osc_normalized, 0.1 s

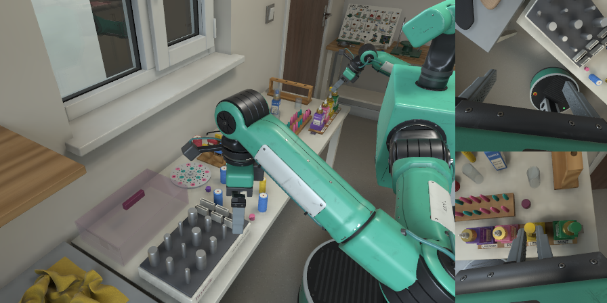R 334 -520 153, 53 -3 -85, -8 -100 -2, 16. L 420 555 315, 1 2 -100, 35 -94 -1, 110. Base. Camera 255 1016 783, 31 -77 -56, -93 -38 0

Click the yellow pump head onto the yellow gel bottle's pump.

[-0.002, 0.000, -0.025, -0.008, -0.013, -0.001, 1.00, 0.000, 0.000, 0.000, 0.000, 0.000, 0.000, -1.00, 0.000, 0.000, 0.000]
